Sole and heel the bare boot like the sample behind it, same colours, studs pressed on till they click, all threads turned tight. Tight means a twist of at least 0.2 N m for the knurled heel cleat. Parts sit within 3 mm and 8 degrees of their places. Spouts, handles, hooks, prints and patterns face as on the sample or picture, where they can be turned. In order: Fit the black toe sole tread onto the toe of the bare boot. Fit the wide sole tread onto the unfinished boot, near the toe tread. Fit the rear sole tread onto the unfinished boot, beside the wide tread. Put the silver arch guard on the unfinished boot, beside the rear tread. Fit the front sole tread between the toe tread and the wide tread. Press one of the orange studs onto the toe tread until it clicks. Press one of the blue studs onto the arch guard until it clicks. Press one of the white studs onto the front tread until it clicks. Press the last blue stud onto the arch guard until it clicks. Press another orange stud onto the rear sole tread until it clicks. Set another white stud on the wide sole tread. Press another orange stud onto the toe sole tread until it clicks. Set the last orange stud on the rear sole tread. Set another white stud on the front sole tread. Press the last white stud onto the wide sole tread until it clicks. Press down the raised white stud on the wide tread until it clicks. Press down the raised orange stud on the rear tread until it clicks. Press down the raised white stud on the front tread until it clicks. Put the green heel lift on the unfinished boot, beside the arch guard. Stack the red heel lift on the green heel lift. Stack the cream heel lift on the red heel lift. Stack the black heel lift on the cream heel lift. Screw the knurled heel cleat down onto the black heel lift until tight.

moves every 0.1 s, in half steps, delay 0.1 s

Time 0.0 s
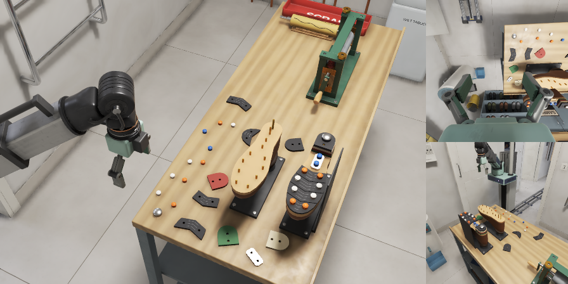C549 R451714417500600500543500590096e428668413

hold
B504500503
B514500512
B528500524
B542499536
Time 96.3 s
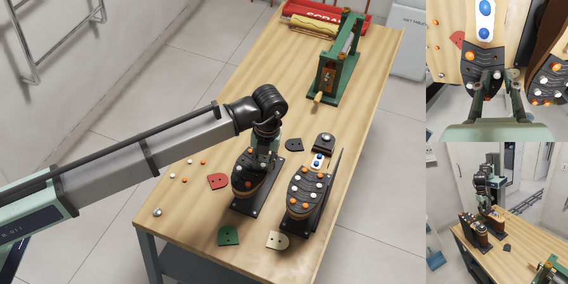C549 R530756452500600500596500474029e507703443

R499476501
R489464505500498500500
R474460510500492500500
R441466522500482500500
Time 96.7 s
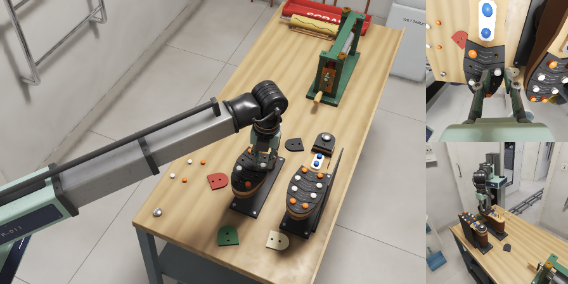C549 R529751453500600500597500475029e506699444

R410480532499474501500
R382504544499466501500
R368526549500460500500
R365550549500458500500
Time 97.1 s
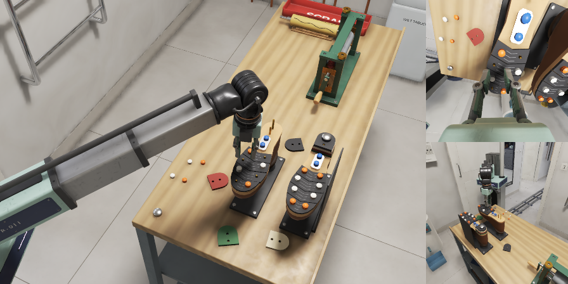C549 R516749458500600499599500488029e496697447

R368570546500456500500
R377588544501456501500
R385602541501458501500
R394610539501460501500
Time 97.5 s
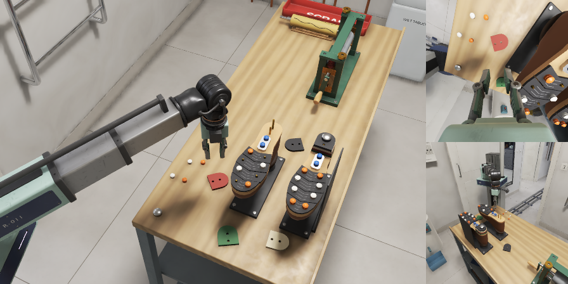C549 R495761466500600499599500513029e476706453

R400618536501462501500
R408622531501464501500
R420622528501468501500
R441608519500478500500
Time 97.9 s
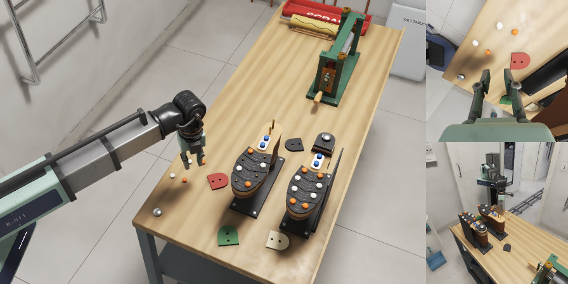C549 R477782472500600500594500535029e457726458

R463588513500486500500
R481556506
hold
hold
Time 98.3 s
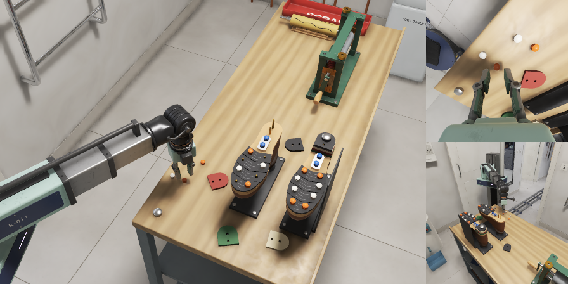C549 R473793474500600499591500541029e453736459

hold
hold
R500518497
R500536497501498501500
R500542497
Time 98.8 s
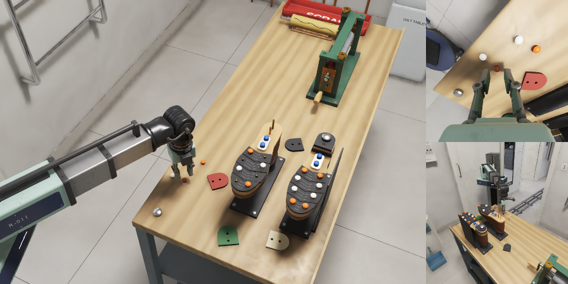C549 R473794474500600500591500541029e453736459

R500536500
hold
hold
hold
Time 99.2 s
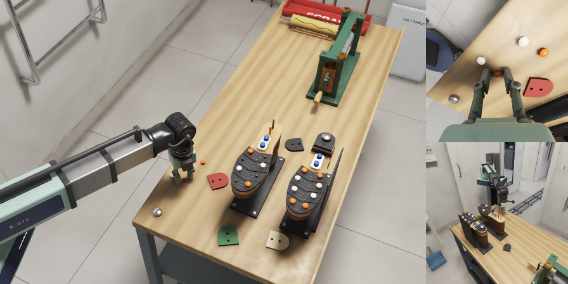C549 R473800474499600500591500542029e453742458

hold
R500500500500500500471
hold
hold
hold
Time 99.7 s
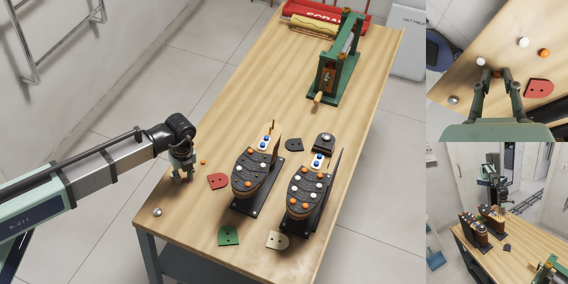C549 R473800474499600500591500542021e453742459

hold
hold
R501496499
R506474495
R512448486
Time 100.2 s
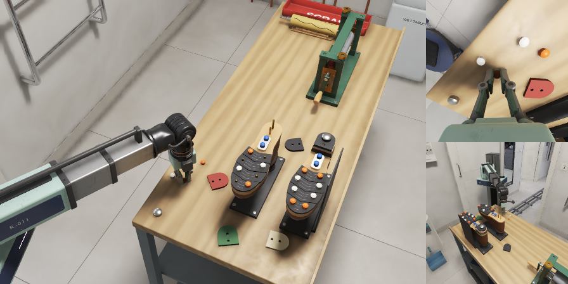C549 R473800474499600500591500542013e453741458

R528414468500496500500
R543390452500494500500
R559376437500492500500
R568374429499490499500
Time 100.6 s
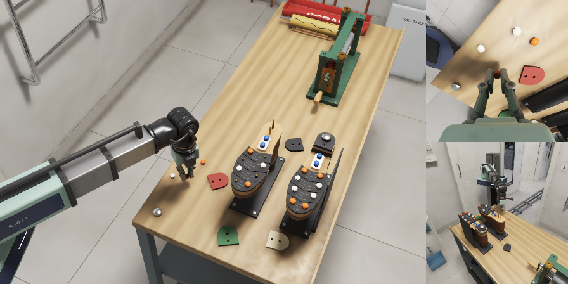C549 R477787468499600501590500543013e458728453

R573376423499490499500
R579378421499488499500
R583382419500488500500
R589390417500488500500
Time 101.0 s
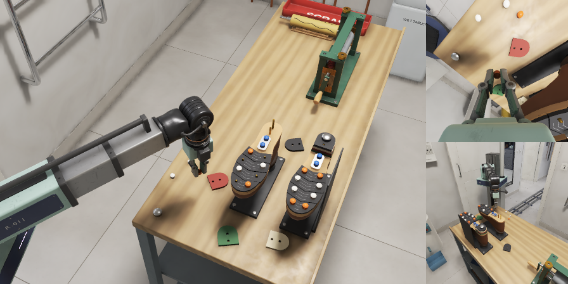C549 R487769458500600500588500548013e466715445

R598408417500488500500
R602430424499488499500
R591464442
R572492463497494500500
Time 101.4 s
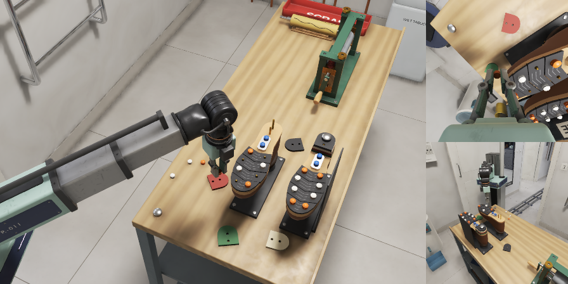C549 R502753445500600501584500554013e480701435

R543508482
R521512494500498500500
R507510499
hold
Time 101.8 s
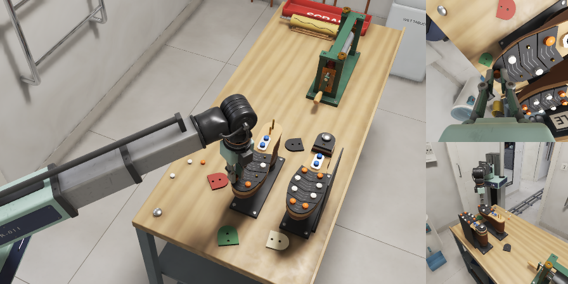C549 R511753440500600500583500556013e489700431

hold
hold
hold
R500504500
R501508501499500501500
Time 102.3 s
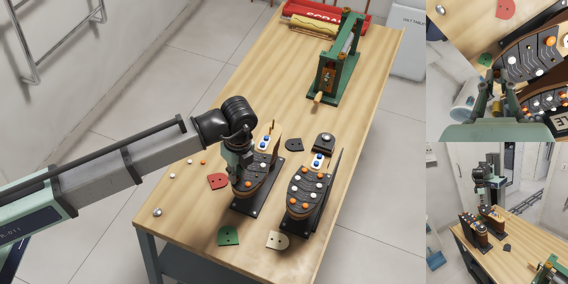C549 R511753440500600500583500556013e489701431

R501514501
R501520501
R500526500
R500528500
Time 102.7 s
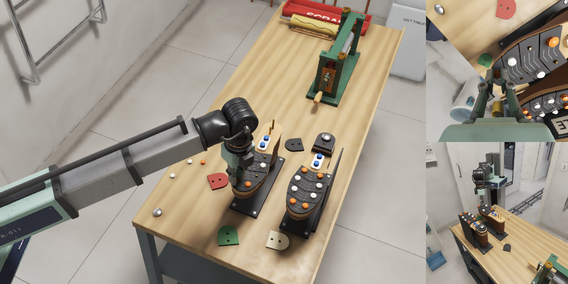C549 R512756440499600500583501556013e489703432

R500526500
R500522500
R500512500
R500500500
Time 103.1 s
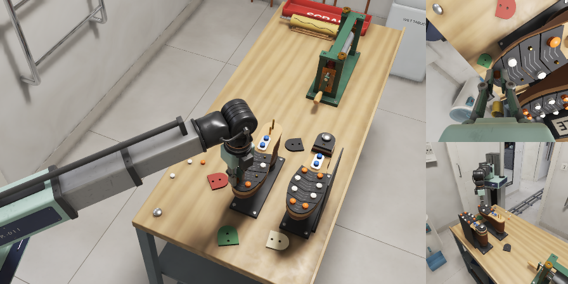C549 R512756440500600500583500556014e489704432

R500498500
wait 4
R500496500
hold
hold
R500496500500500500515
hold
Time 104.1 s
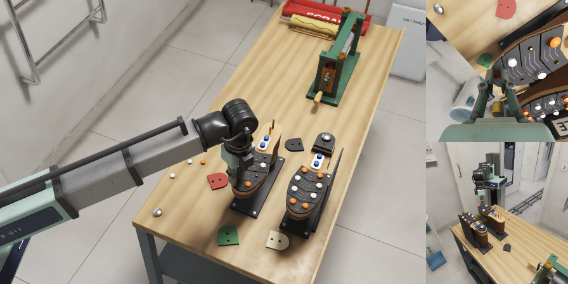C549 R512756440499600500583501556014e489703432

hold
hold
R500500500
hold
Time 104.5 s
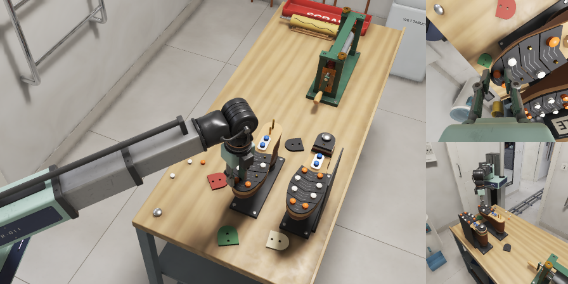C549 R512755440499600500583501556029e489703432

R499494499
R499484499
R496472507500498500500
R488462519
R474466543500494500500
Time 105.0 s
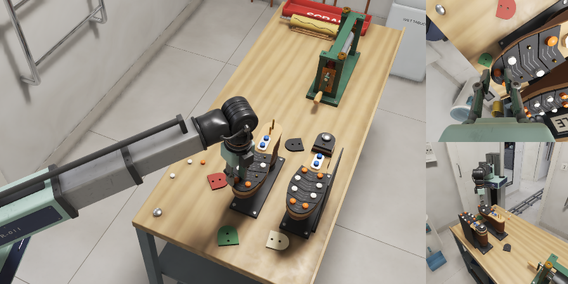C549 R511753440499600500583501556029e489701432

R459482571500492500500
R447512599500490500500
R441548618500488500500
R439578625500488500500
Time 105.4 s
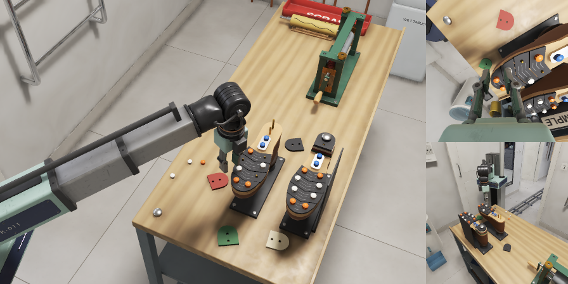C549 R506750450499600500581501559029e484698440

R441598624501488499500
R442612620501488499500
R447618616501488499500
R450622610500488500500
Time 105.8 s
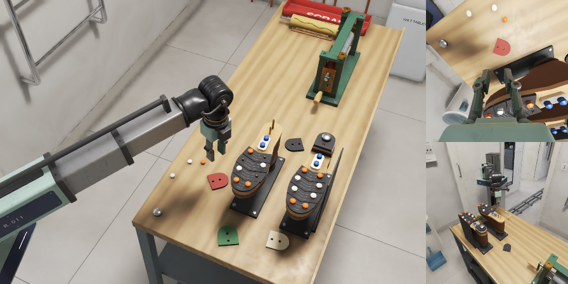C549 R497764470500600500576500564029e476710457

R453626605501490501500
R459620588501492501500
R470606564
R482578539
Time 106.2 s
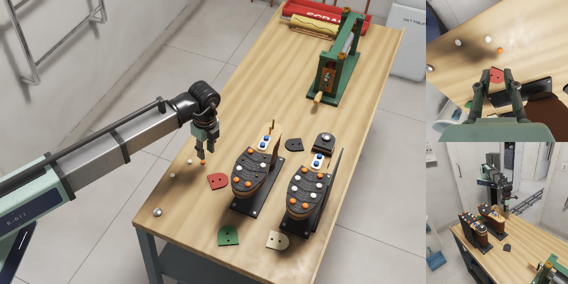C549 R489786488500600500572500569029e469731474

R492544518501498499500
hold
R499504501
hold
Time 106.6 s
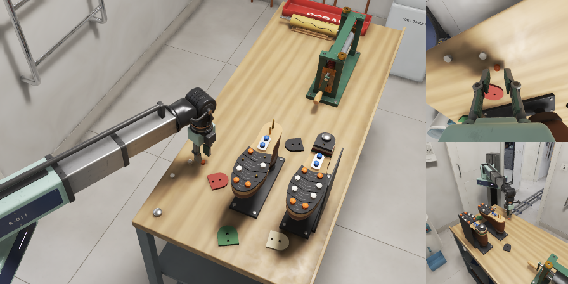C549 R487793492500600500571500570029e468736476

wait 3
R500502500
hold
hold
R500520500
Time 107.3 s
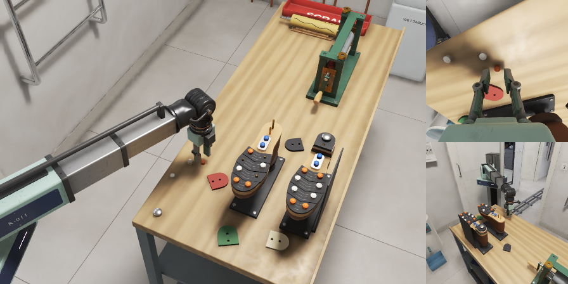C549 R487794492500600500571500570029e467736476

R501536501
R501542501
R501536501
hold
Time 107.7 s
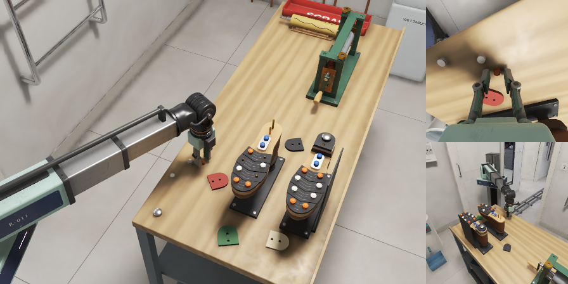C549 R487799492500600500571500570029e468740476

hold
hold
hold
R499502499500502500471
hold
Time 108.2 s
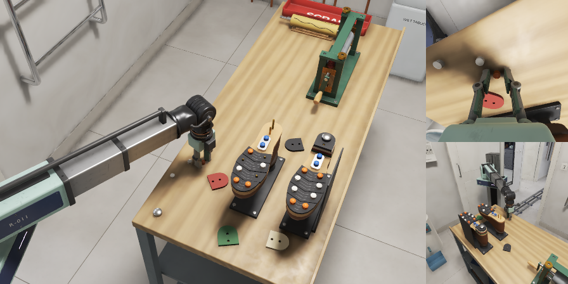C549 R487800492500600500571500570029e468742476

hold
R500500500
hold
hold
hold
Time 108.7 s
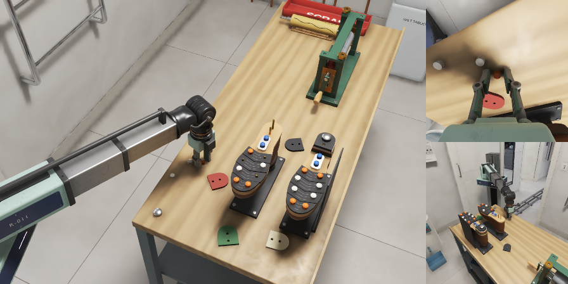C549 R487801492500600500572500569028e467742476

hold
R500496500
R504476499
R511450495500502500500
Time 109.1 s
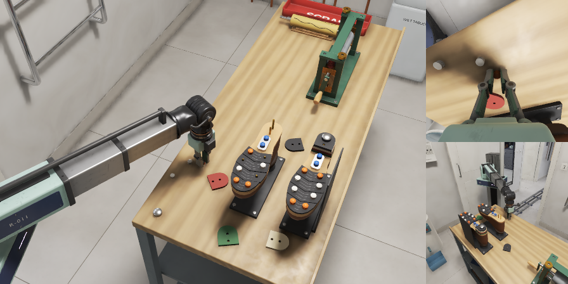C549 R487800492500600500572500569014e468741476

R529416487501508501500
R547392478501514501500
R565378467500520503500
R575374460499524501500
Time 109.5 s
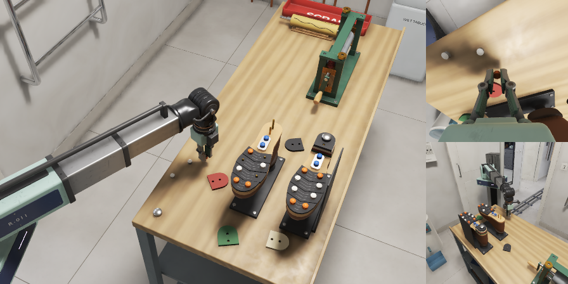C549 R490790490500600501574500567014e471733474

R582376456500528500500
R588378453500530500500
R591384451500530500500
R595388447500532500500
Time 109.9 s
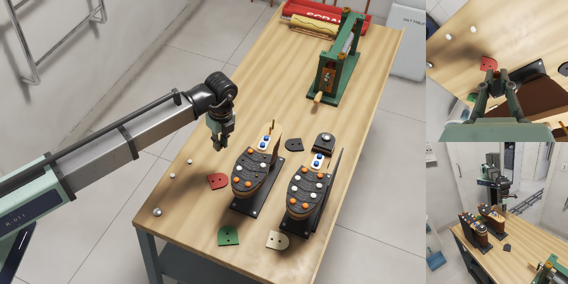C549 R505767482499600501584500554014e486711468

R598398438500534500500
R601414430499534499500
R597442423499532499500
R588472421497530500500
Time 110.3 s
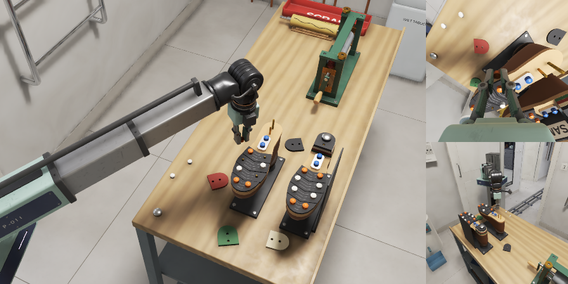C549 R520751473500600501593500538014e501698459

R567504432497524500500
R549526446497518500500
R528530468
R513522485
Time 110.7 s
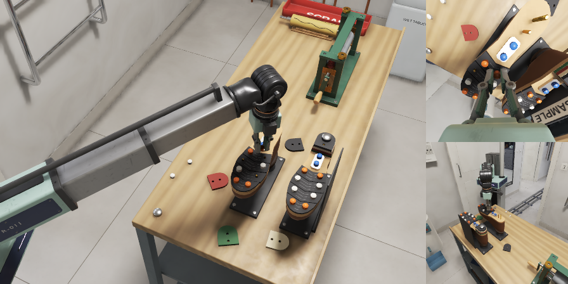C549 R531751463499600500597501526014e509698452

R503512494
hold
R500502500
hold
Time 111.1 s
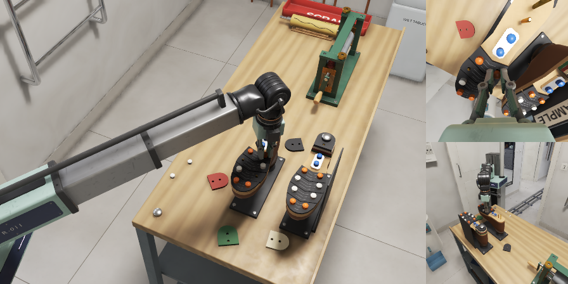C549 R532754461500600499597500524014e510701451

hold
R501502501501500499500
R501504501
R500512503
R500518503
R500526503
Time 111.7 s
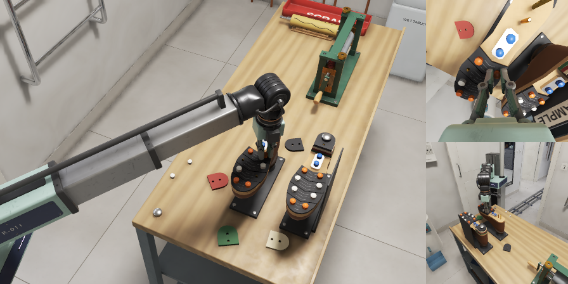C549 R532755461500600500597500524014e510702451

R500528500
R500524500
R500522500
R500512500
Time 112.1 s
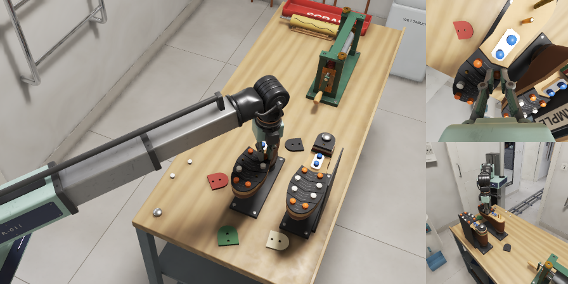C549 R532756461501600500597499524014e510703451

R500500500
R500498500
hold
R500498500
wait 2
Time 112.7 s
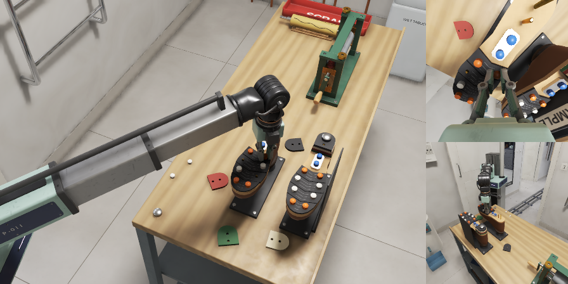C549 R532756461500600500597500524014e510703451

hold
R500500500500500500515
hold
hold
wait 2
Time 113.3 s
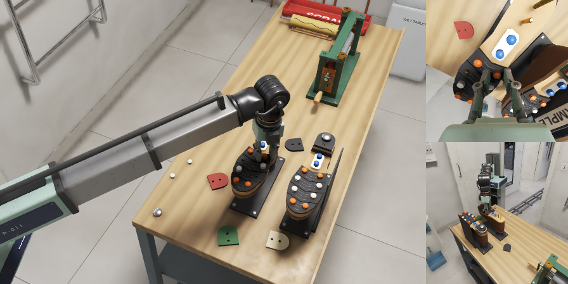C549 R532756461500600500597500524029e510702451

hold
R500494500
R500482500
R493470501
R479460504
R447462511500504500500
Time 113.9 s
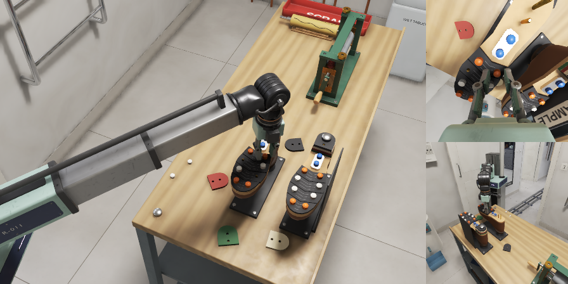C549 R532754461500600500597500524029e510701451

R407472518500506500500
R375496524500508500500
R355524529500510500500
R352550532500510500500
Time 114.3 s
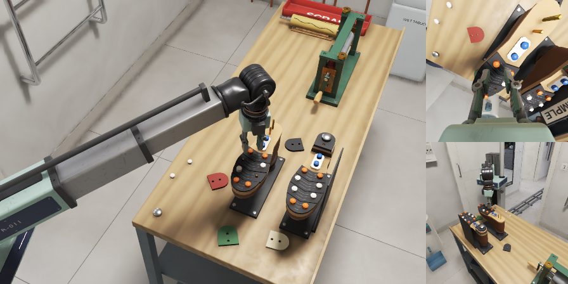C549 R518749464500600500598500521029e493698453

R356572533500512500500
R362586534500510500500
R366596532501510501500
R372602532501510501500
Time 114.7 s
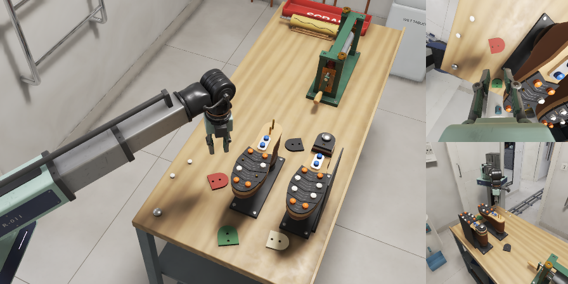C549 R495760469501600500599499515029e471709457

R374608533501508501500
R379612531501508501500
R384614529500508500500
R404608524
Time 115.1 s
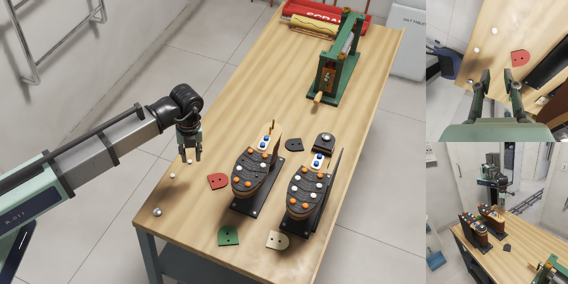C549 R474778475500600500599500510029e452724460

R431596517500504500500
R460572510
R480542505501502501500
hold
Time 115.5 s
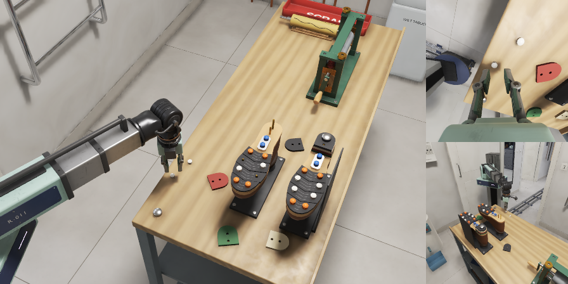C549 R464791477501600500600499508029e445734461

hold
hold
hold
R500518500
R500536500
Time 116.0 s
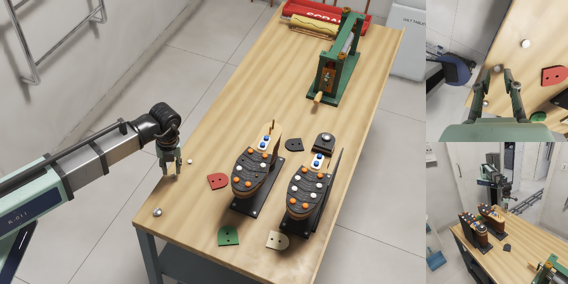C549 R463794478500600500600500507029e444736461

R501542501
R501534501
R501520501
hold
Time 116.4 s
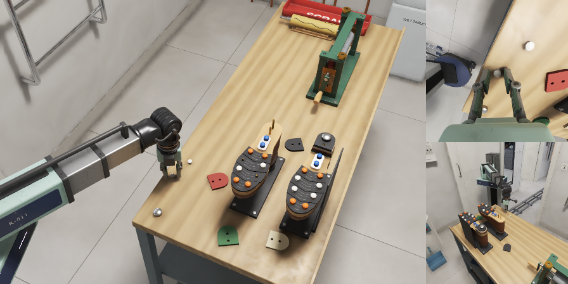C549 R463799478500600500600500508029e444740461

R500504500
hold
hold
R500500500500500500471
hold
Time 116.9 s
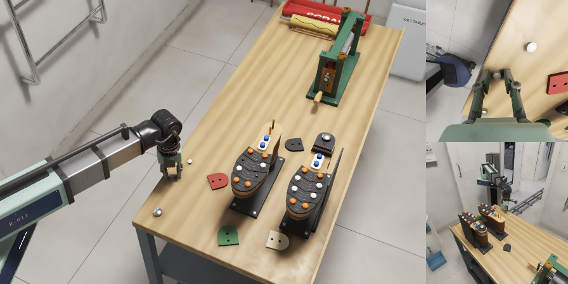C549 R463800478500600500600500508029e444742462

hold
hold
hold
hold
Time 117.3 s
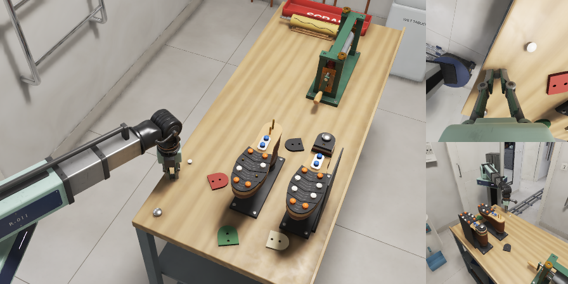C549 R463800478500600500600500508014e444742462

R503486497
R509460495
R527426488
R550396478
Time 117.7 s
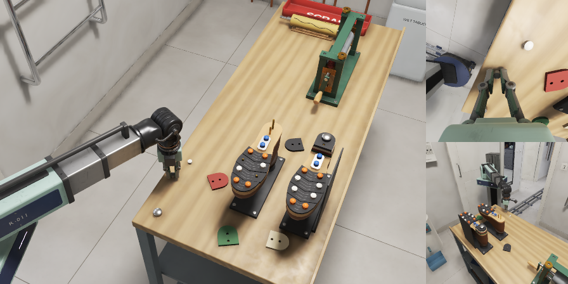C549 R464796477500600500600500508014e445737461

R575378466
R592372458
R602374451
R609378450497498500500
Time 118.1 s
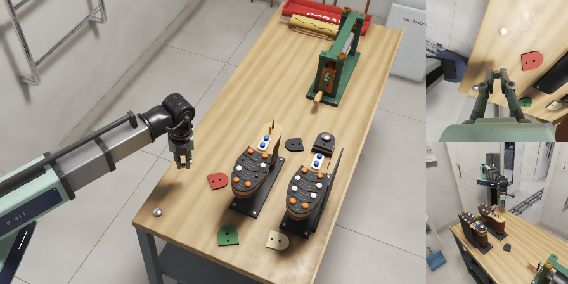C549 R475778472500600501600500508014e453725458

R614382446
R619388443
R622396438
R628410432
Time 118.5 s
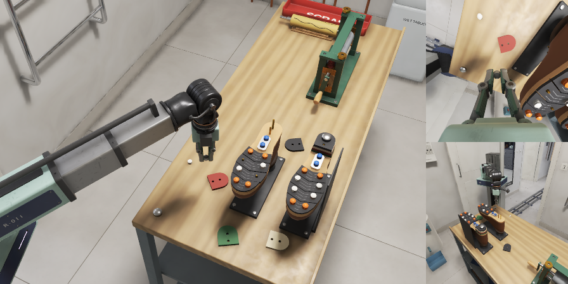C549 R496757462500600500600500508014e475705450

R634432427
R637460421
R626490426
R601516438
